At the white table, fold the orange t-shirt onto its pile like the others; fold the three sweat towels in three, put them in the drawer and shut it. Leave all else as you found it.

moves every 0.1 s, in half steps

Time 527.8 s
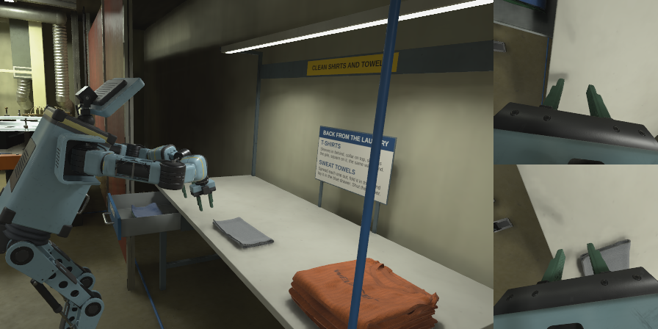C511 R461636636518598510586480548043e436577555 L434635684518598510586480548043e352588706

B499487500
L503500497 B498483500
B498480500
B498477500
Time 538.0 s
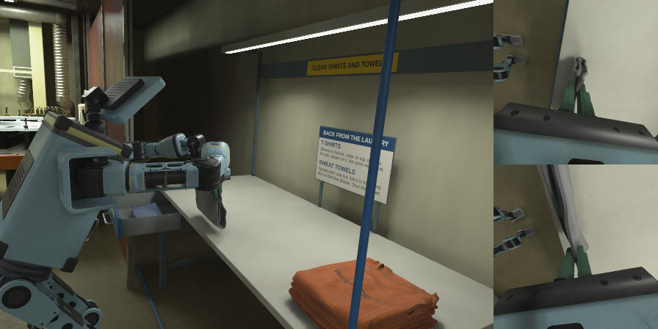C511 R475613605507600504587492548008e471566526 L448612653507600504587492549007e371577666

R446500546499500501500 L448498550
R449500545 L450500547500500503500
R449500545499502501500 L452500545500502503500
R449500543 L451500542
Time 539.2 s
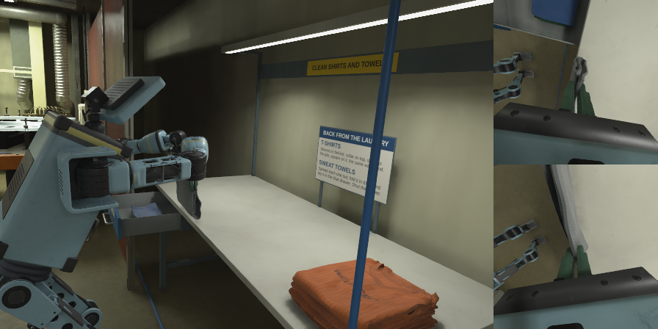C511 R446613630505600502588495546008e456566553 L420612679505600502588495547007e343578681

R481500515 L481500515
hold
R501500499
hold
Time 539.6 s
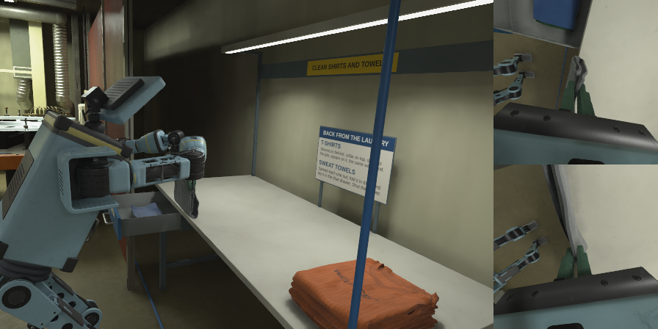C511 R444613631505600502588495546008e454566555 L418612680505600502588495547007e340578682

hold
hold
hold
B500503500
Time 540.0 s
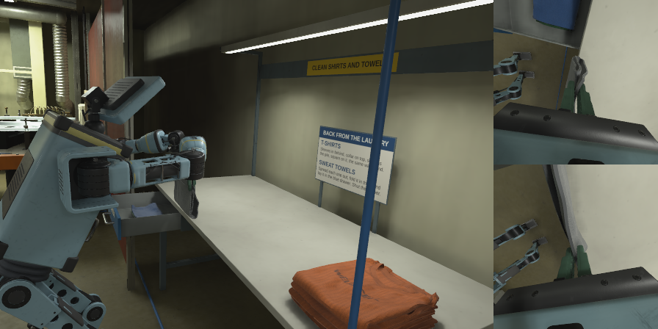C511 R444613631505600502588495546008e454566555 L418612680504600502588495547007e341578682

B501506500
B501510500
B501513500
B502517500
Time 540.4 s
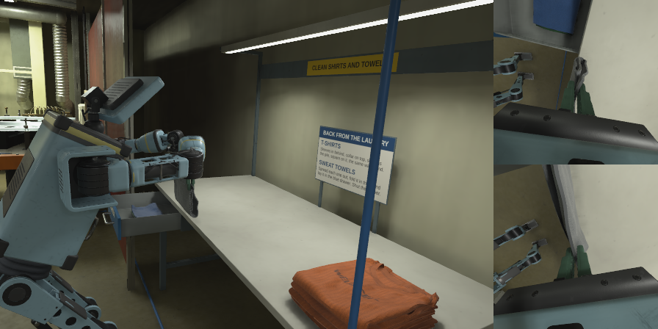C511 R442613635505600502588495546008e452566558 L416612684504600502588495547007e339578685

B502520500
B502523500
B503526500
B503529500
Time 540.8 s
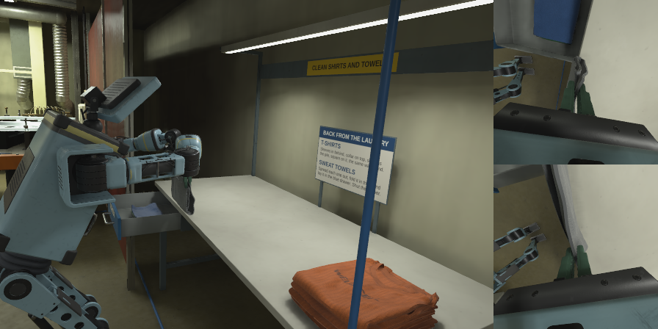C511 R437613644505600502588495546008e447566567 L411612693505600503588495547007e334578694

B503531500
B503533500
B504535500
B504537500
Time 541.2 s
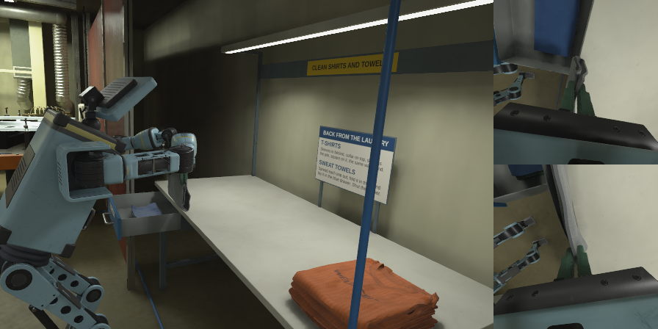C511 R430613655505600502588495546008e440566579 L404612704505600503588495547007e327578706

B504538500
B504539500
B504539500
B504539500
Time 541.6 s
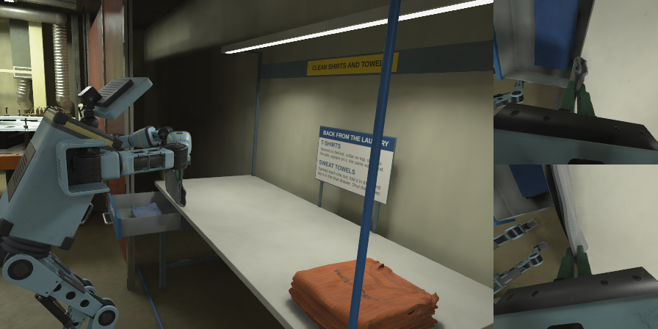C511 R421613672505600502588495546008e432566593 L395612720505600502588495547007e318578721

B503539500
B503538500
B504538500
B504536500
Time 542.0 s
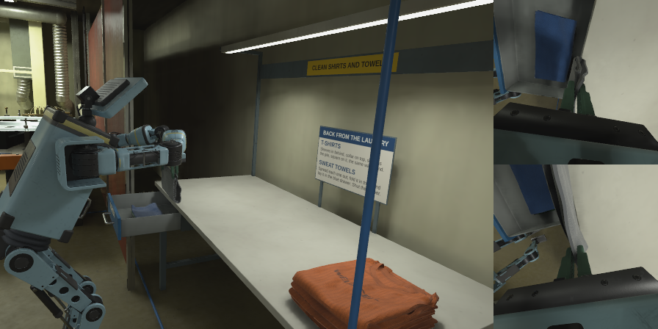C511 R412613686505600502588495546008e423566608 L387612735505600502588495547007e310578735

B504535500
B503533500
B503531500
B503528500
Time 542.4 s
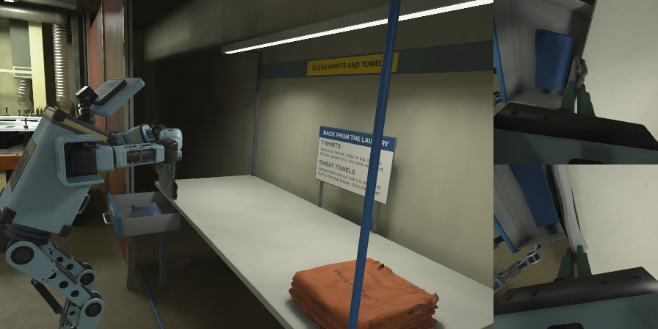C511 R405613698505600502588495546008e416566620 L380612747505600502588495547007e303578748

B503526500
B502523500
B502520500
B502516500
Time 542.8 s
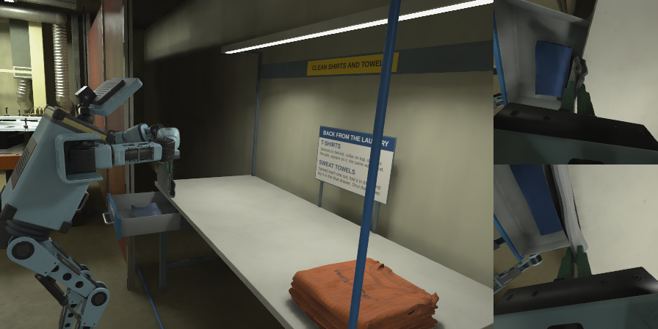C511 R401613707505600502588495546008e411566629 L375612755505600502588495547007e298578757

B501513500
B501509500
B500505500
hold
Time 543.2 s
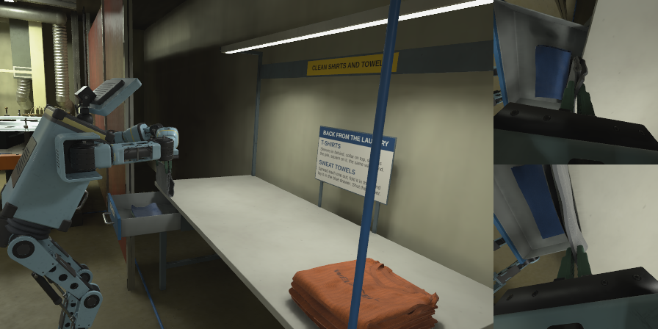C511 R399613710505600502588495546008e409566633 L373612758505600502588495547007e296578760

hold
hold
hold
hold
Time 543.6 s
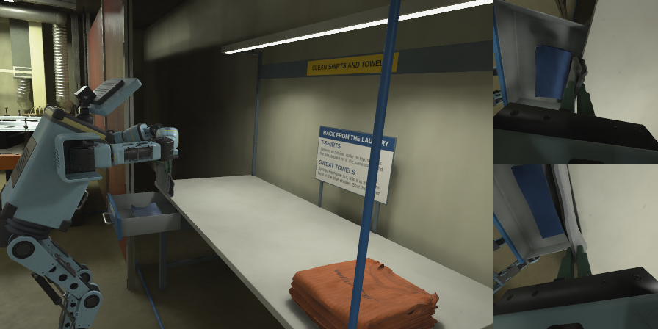C511 R399613709505600502588495546008e409566633 L373612758505600502588495547007e296578760

R499502499 L499502499
R494516498 L494516498
R489532498 L489532498
R487544496 L487544496
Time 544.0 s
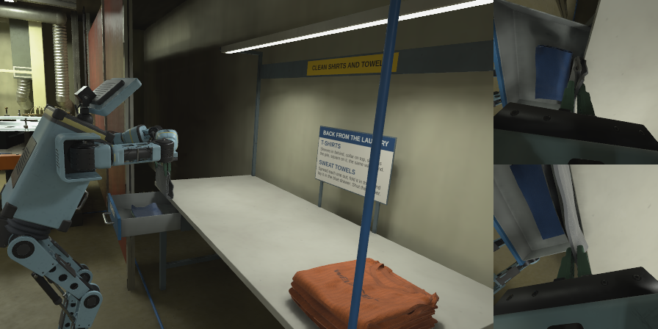C511 R397617709505600502588495546008e409567633 L372617757505600502588495547007e294579760

R487550496 L487552496
R491556495 L493556496
R494558498 L494558498
R497558497 L496556499
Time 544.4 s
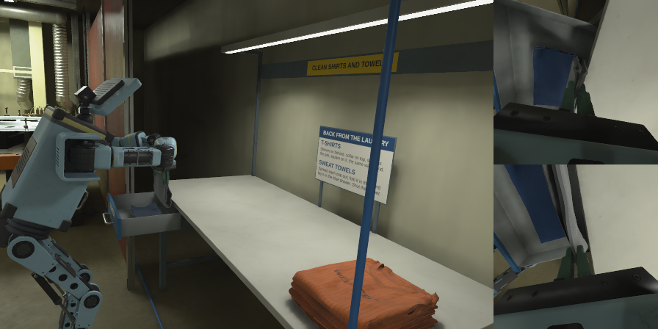C511 R396630708505600502588495546008e409574632 L370629757504600503588495547007e291585760

R496554499 L497554497
R499548499 L497550497
R499540499 L499540499
R500524500 L500522500
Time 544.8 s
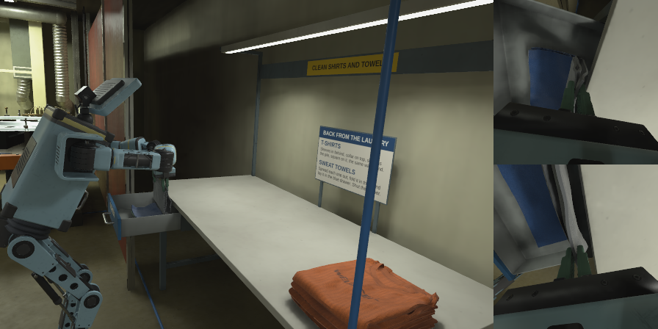C511 R395639708505600502588495546008e409579632 L370638757504600503588495547007e290589759

L500508500
R500500500
hold
hold
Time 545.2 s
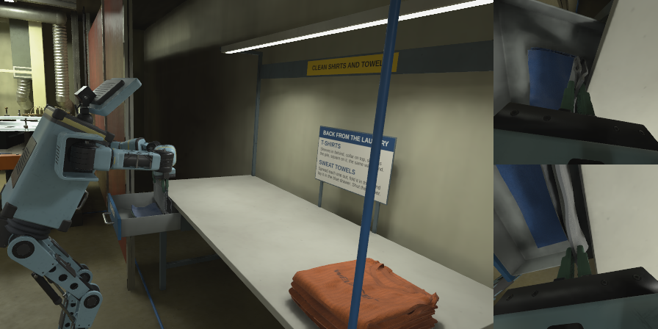C511 R395640708505600502588495546008e409580632 L370639757504600503588495547007e290589759

hold
hold
L500498500
hold
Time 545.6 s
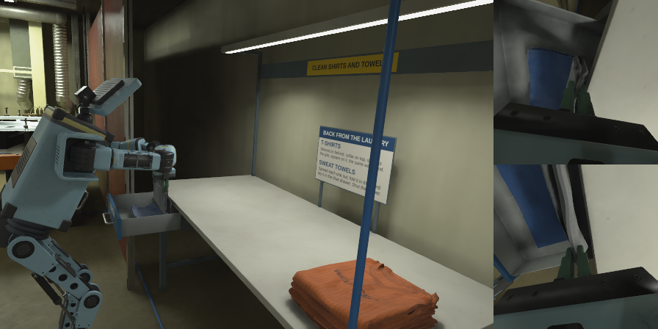C511 R395640708505600502588495546008e409580632 L370639757504600503588495547007e290589759

hold
hold
R499512499 L500512500
R499524499 L499524499
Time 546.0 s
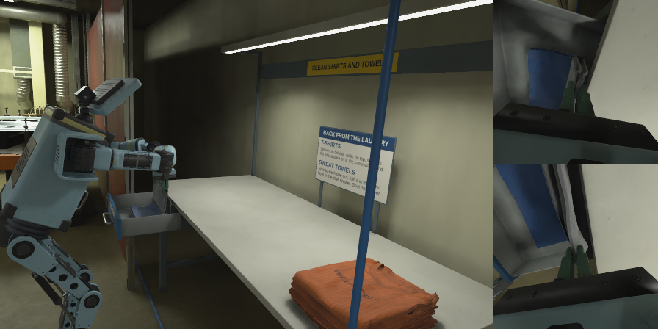C511 R395641708505600502588495546008e409580632 L370640757504600503588495547007e290589759

R496530499 L496530496
R494532498501498499500 L493532496
R490532494 L488534492500500497500
R484532491501500499500 L482534490501500496500
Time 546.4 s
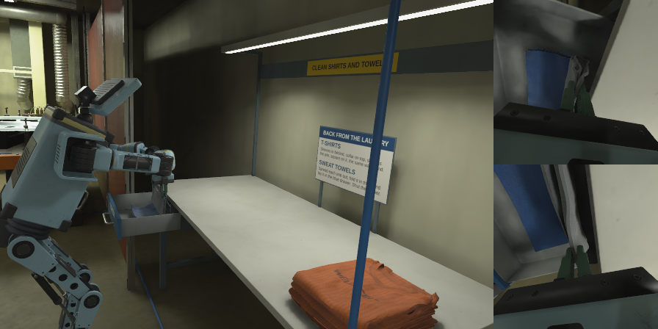C511 R394648707506600503588494547008e408584631 L368647755506600503588494547007e288592759

R479534487503500497500 L479534487
R478534486 L478532486501500499500
R476534484501502499500 L476532484501500496500
R474534485500502497500 L474532485
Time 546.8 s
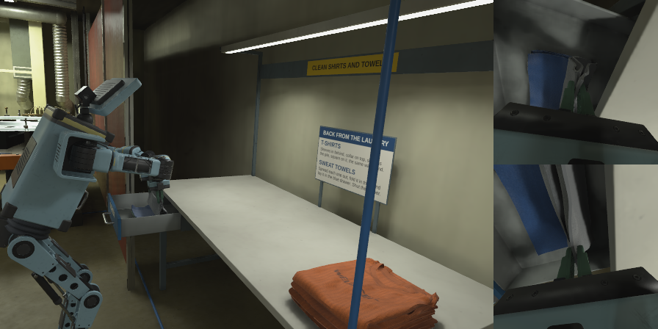C511 R389656704508600504588491546008e408588630 L363655752508600504588491547007e282595759

R471534485501500496500 L472534483501502499500
R471532485 L472532483501502499500
R472532483503500497500 L471532482501500496500
R474530485504500496500 L471530482502500494500
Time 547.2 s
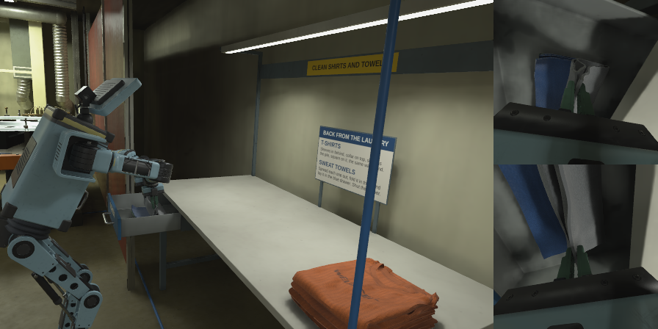C511 R382663701511599506588488547008e408592629 L357662749510599505588488546007e275597759

R472528483502500494500 L472528483502500494500
R472526483502500494500 L472526483502500494500
R472526483504500496500 L472526483502500494500
R474522485504500496500 L474522485502500494500
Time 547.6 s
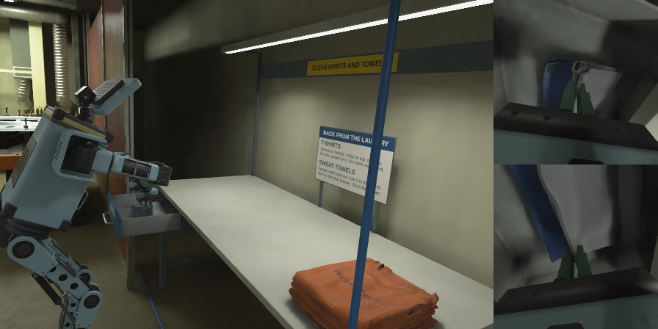C511 R376668697514599508587484546008e407595629 L351667746515599508587483546007e269599758

R475520483501500496500 L474520485501500496500
R475516486501500496500 L475516483501500496500
R477514487502500494500 L478512486501500496500
R478512489 L479512487503500497500
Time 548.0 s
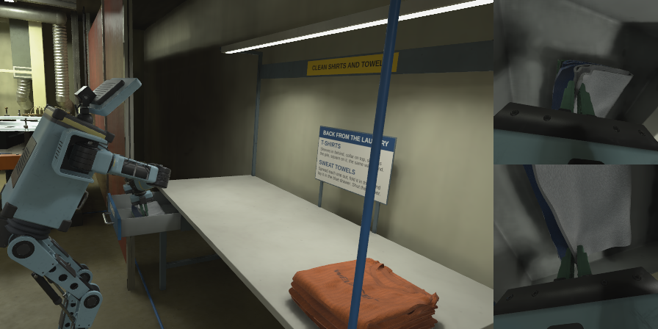C511 R371672694518598509586480546008e405598629 L346671743518598509586480546007e263599757

R487506494501500499500 L488506492503500497500
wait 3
L500500500
hold
R497502497 L499502499
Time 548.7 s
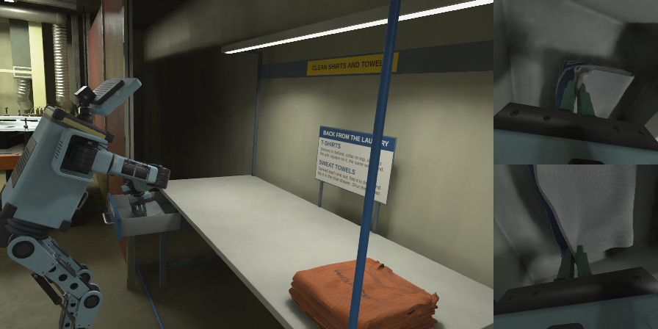C511 R370672694518598510586479546008e405598629 L345671742519598510586479546007e261599757

R496504496 L494504498
R493506496 L493504496
R494506498500500500508 L493506496500500500508
R494504498 L494506498499500501500
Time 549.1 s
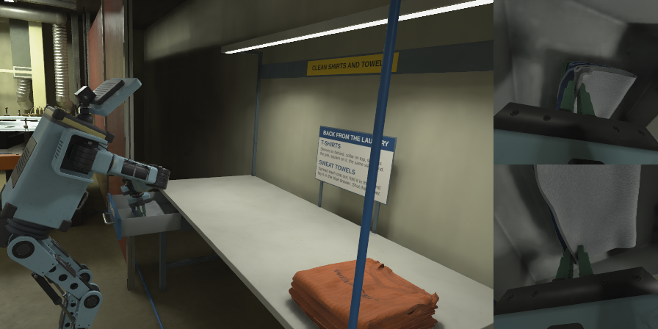C511 R369673693518598510586479546016e404599629 L343672741519598510586479546010e260599757

R494502495499500501511 L493502496497500503516
R491500495498500506500 L491500495498500506500
R490500494496500507507 L490500494496500507508
R488500492496500507500 L488500492496500507500
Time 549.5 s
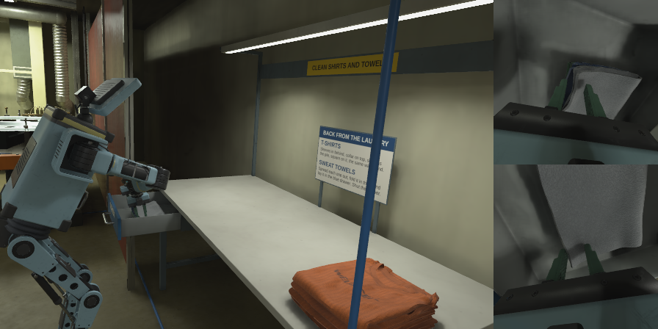C511 R367674692515599508587483546034e404600629 L341673740515599508587483546034e260599757

R485498492495500509504 L485498492496500507503
R485496492495500509500 L485496492495500509500
R484496491495500509500 L485496492495500509500
R487494491496500507500 L487494491496500507500
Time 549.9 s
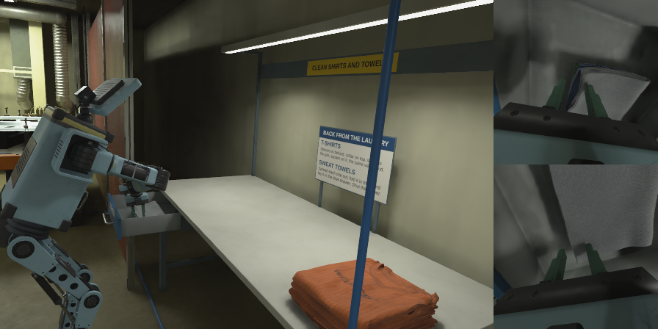C511 R364673690509600505588490547038e404600628 L338672739509599504588490547037e261599757

R488488492498500506500 L487488491498500506500
R490476494497500503500 L490476494499500504500
R493462496497500503500 L494464498499500504503
R499446499 L497448500e500474508
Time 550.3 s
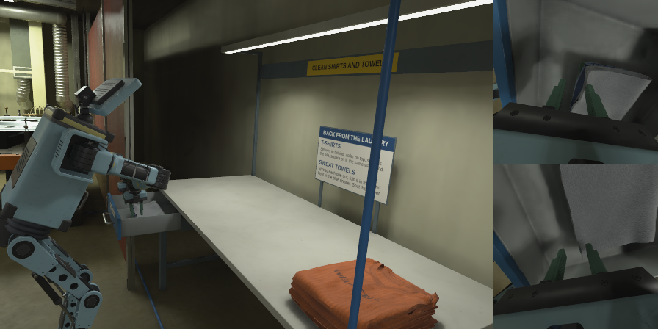C511 R362668689506600503588494547038e405599628 L336667737505600503588494547040e260597758

R503436500 L500434500
R501448501 L500448500
L500478500499500501500
R500498500
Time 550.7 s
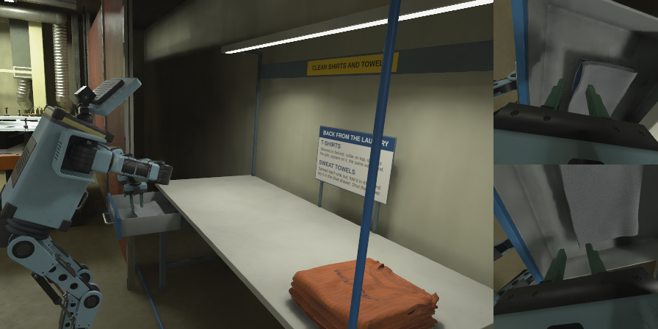C511 R362658689505600503588494547038e407594629 L336657737505600503588495547040e260592759

hold
R500500500500500500514
R500482497
R501456496500498500528
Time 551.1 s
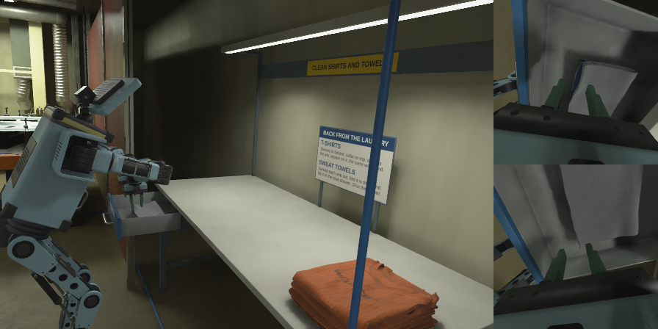C511 R362657689505600503588494547038e408593629 L336657737505600502588495547040e260592759

R504444490500496500500
R508446485500494500537
R515454474
R523462462500498500519
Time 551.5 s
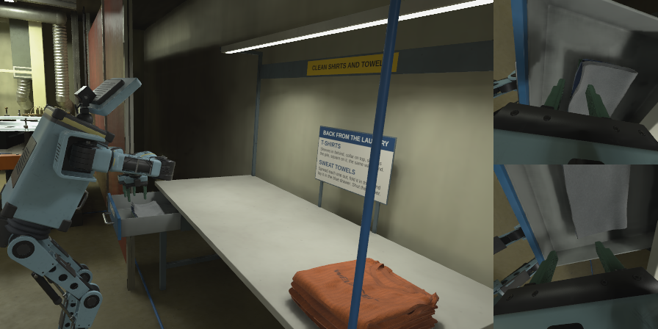C511 R364645685505600503587494550075e412587626 L336657737505600502588495547040e260592759

R532472446
R540476431500500500510
R546482421
R549488418500500497505
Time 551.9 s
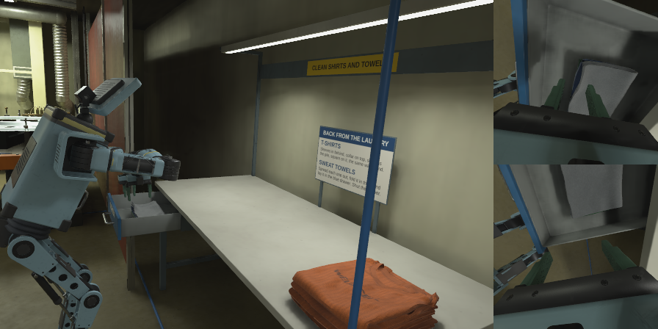C511 R372640671505600504586494550094e420584612 L336657737505600502588495547040e260592759

R548494422e536484417
R545498425500500497504
R541500430
R540502434500500500504
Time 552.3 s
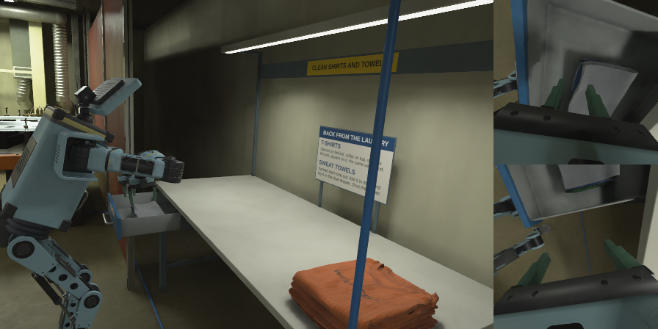C511 R381639655507600504586492550103e427582594 L336657737505600502588495547040e260592759

R537502437
R536502438499500499503
R532502446500500497500
R528502453
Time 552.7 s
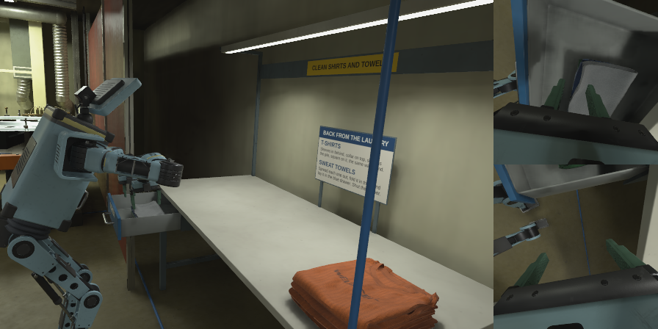C511 R389639642508600504586491550110e429581577 L336657737505600502588495547040e260592759

R519502469
R508502488
R501500499
hold
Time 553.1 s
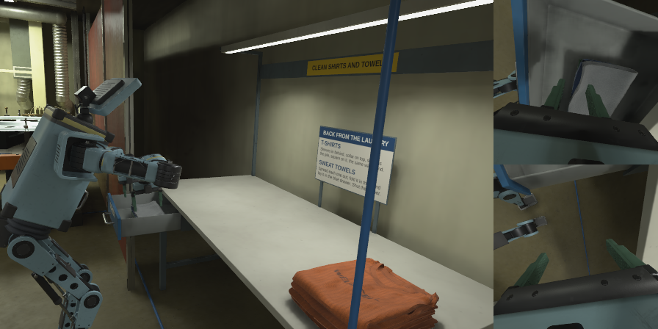C511 R391640637508600504586491550110e429581571 L336657737505600502588495547040e260592759

hold
hold
R501498501 L500496500
R501484501e494508495 L501482501501500499500e497498495
R501464501501500499500e485510490 L504464504e494490489
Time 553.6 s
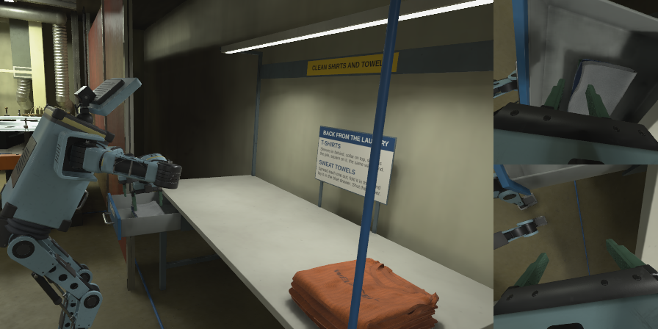C511 R391639638508600504586491550110e428581570 L336657737505600502588495547040e260592759

R501450501e479502487 L503450503501500499500e494478486
R501448501501500499500e480492490 L501446501e494472486
R500450500e478488491 L501450501e495470485
R499462499e477488490 L500462500e495470485
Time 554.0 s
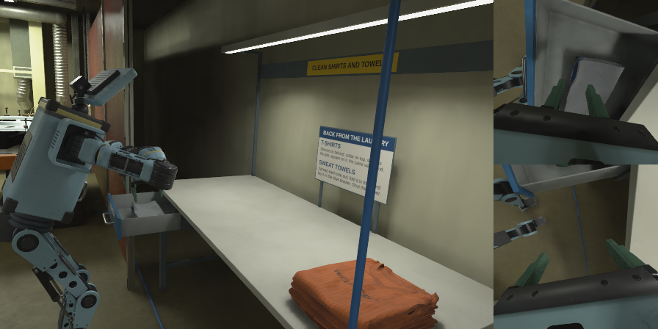C511 R392627638509599505586490550110e424580568 L337644738506600503588494547040e258587756

R499480499499500501500e474492487 L497480497e495476482
R497500497e481508491 L496500496499500501500e496494486
R499506499499500501500e491512498 L497508497
L499506499
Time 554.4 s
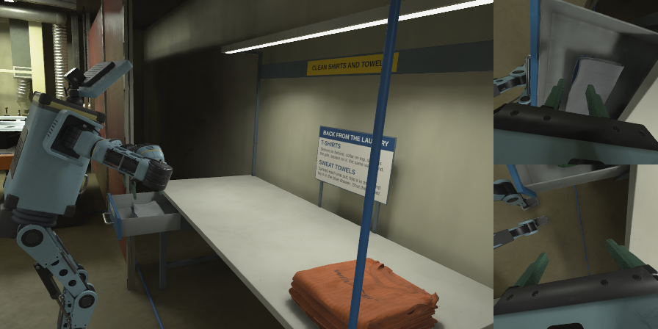C511 R391625637507600504586491550110e420580566 L336643737505600502588495547040e258584753

hold
hold
L485500487497502497500
L467502474491502495497
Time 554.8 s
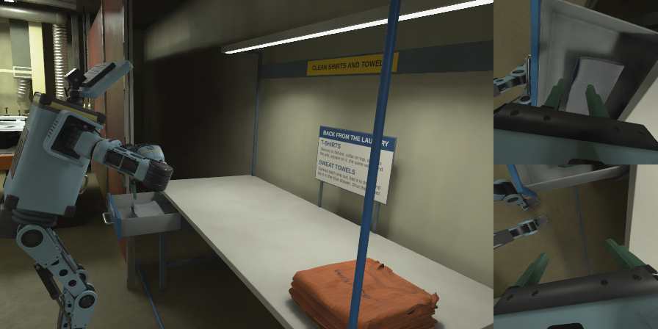C511 R391625637508600504586491550110e420580567 L335642736506600501588494547040e256584753

L457506464488502492500
L455508460487502491500
L454512456487502491500
L453514453487504488500
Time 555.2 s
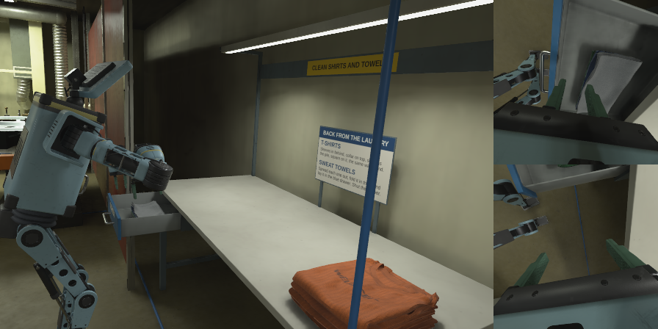C511 R391625637508600504586491550110e420580567 L326644728512599493588493546037e244579752

L453518447487504488500
L453522442488502487497
L456528442491502486500
L460532446492502485500
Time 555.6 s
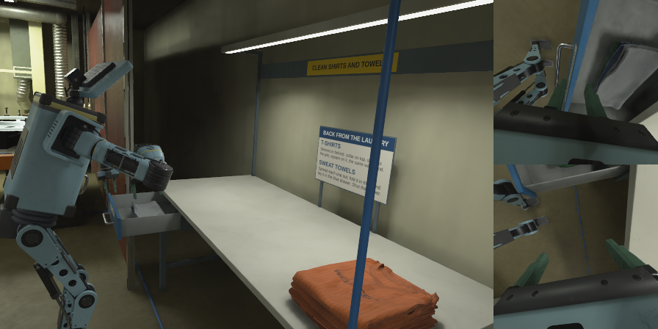C511 R391625637508600504586491550110e420580567 L315650716522596484588487545034e234573750

L468534458495502479500
L471534469499502475500
L476534476503502473500
L480534480503502473500
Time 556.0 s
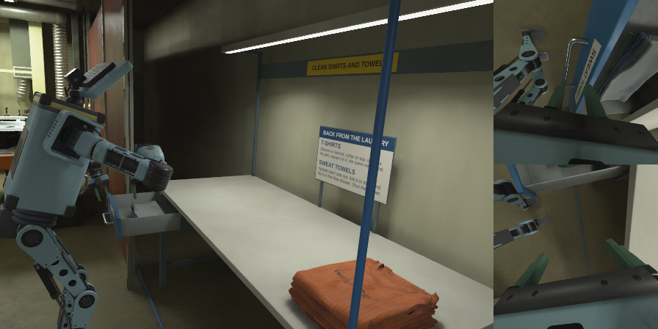C511 R391625637508600504586491550110e420580567 L309658709538591483586473544034e227569747

L486524485502502480500
L494514492502502489500
L500508497502502491500
L500508497501500493500
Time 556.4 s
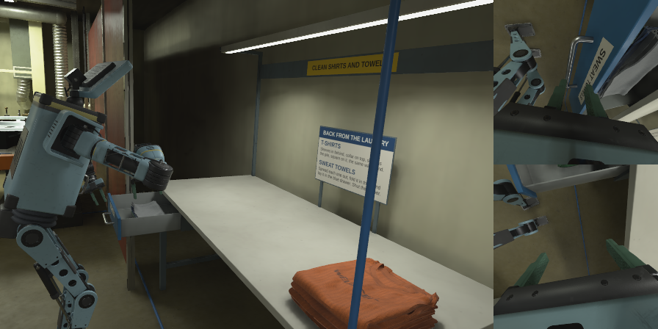C511 R391625637508600504586491550110e420580567 L307662707547587484583463542034e225569746

L501508493500502494500
L506508487500504494500e486522485
L506506490501504493500e476530473
L498508496501500493500e470526468
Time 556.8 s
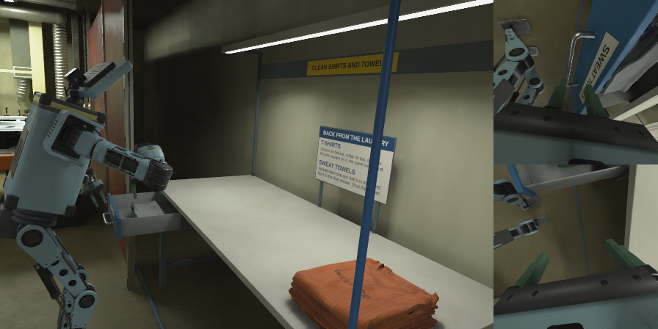C511 R391625638508600505586491550110e420580567 L308663705551584483582459540034e222573743

L493510502502498491500e464522462
L496518499506500484500e450538439
L498528493509502478500e440554417
L498532490510500477500e445556408
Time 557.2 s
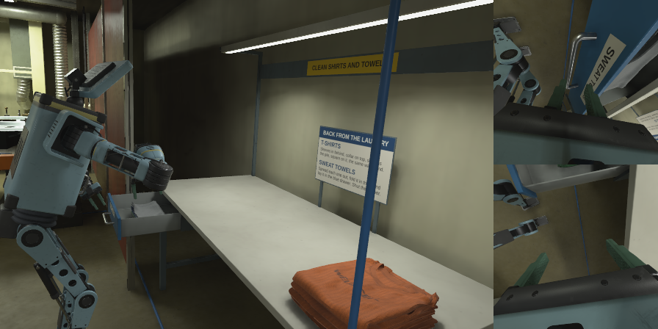C511 R391625638508600504586491550110e420580567 L306667705560579486577449539034e212581731

L498530490510500477500e457548413
L501528490510500477500e470540428
L502526491507502480500e482534442
L507522493507502483500e492528458
